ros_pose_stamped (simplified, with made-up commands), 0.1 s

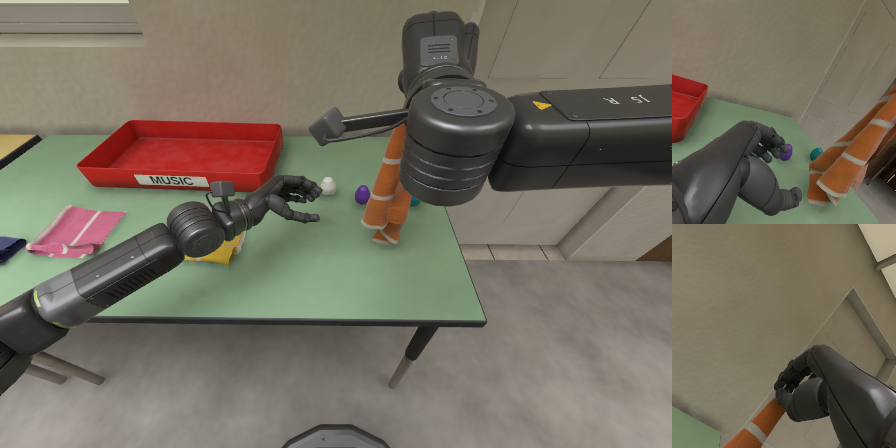R 546 -107 371, 81 -18 -56, 57 0 82, 0, tips 15 45 121, 21 54 124, 4 55 124, -12 52 122, -28 54 109. L 552 46 126, 7 -91 -42, -99 0 -17, 50, tips 15 -14 124, 21 -79 126, 4 -80 125, -13 -79 122, -28 -81 109. Base. Head 0 40. Camera 142 0 511, 68 0 -74, 0 -100 0
right_pose: {position: {x: 0.5461, y: -0.1068, z: 0.3714}, orientation: {x: 0.655, y: 0.594, z: 0.269, w: 0.382}}
right_gripper: {position: 0.0000}
right_thumb: {thumb_x: 0.0152, thumb_y: 0.0454, thumb_z: 0.1213}
right_index: {index_x: 0.0213, index_y: 0.0541, index_z: 0.1243}
right_middle: {middle_x: 0.0040, middle_y: 0.0554, middle_z: 0.1242}
right_ring: {ring_x: -0.0125, ring_y: 0.0516, ring_z: 0.1219}
right_little: {little_x: -0.0281, little_y: 0.0537, little_z: 0.1092}
left_pose: {position: {x: 0.5516, y: 0.0455, z: 0.1257}, orientation: {x: 0.560, y: -0.628, z: 0.430, w: 0.328}}
left_gripper: {position: 0.0501}
left_thumb: {thumb_x: 0.0145, thumb_y: -0.0141, thumb_z: 0.1244}
left_index: {index_x: 0.0212, index_y: -0.0789, index_z: 0.1256}
left_middle: {middle_x: 0.0041, middle_y: -0.0796, middle_z: 0.1254}
left_ring: {ring_x: -0.0127, ring_y: -0.0793, ring_z: 0.1215}
left_little: {little_x: -0.0280, little_y: -0.0813, little_z: 0.1095}
base: {forward: 0.0000, left: 0.0000, turn_left: 0.000}
head: {pan: 0.001, tilt: 0.698}

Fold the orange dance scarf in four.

right_pose: {position: {x: 0.5461, y: -0.1068, z: 0.3715}, orientation: {x: 0.655, y: 0.594, z: 0.269, w: 0.382}}
right_gripper: {position: 0.0001}
right_thumb: {thumb_x: 0.0159, thumb_y: 0.0503, thumb_z: 0.1195}
right_index: {index_x: 0.0205, index_y: 0.0498, index_z: 0.1227}
right_middle: {middle_x: 0.0042, middle_y: 0.0535, middle_z: 0.1234}
right_ring: {ring_x: -0.0125, ring_y: 0.0515, ring_z: 0.1220}
right_little: {little_x: -0.0280, little_y: 0.0537, little_z: 0.1093}
left_gripper: {position: 0.0504}
left_thumb: {thumb_x: 0.0147, thumb_y: -0.0139, thumb_z: 0.1244}
left_index: {index_x: 0.0212, index_y: -0.0791, index_z: 0.1256}
left_middle: {middle_x: 0.0042, middle_y: -0.0797, middle_z: 0.1254}
left_ring: {ring_x: -0.0127, ring_y: -0.0795, ring_z: 0.1215}
left_little: {little_x: -0.0279, little_y: -0.0815, little_z: 0.1094}
base: {forward: 0.0000, left: 0.0002, turn_left: 0.000}
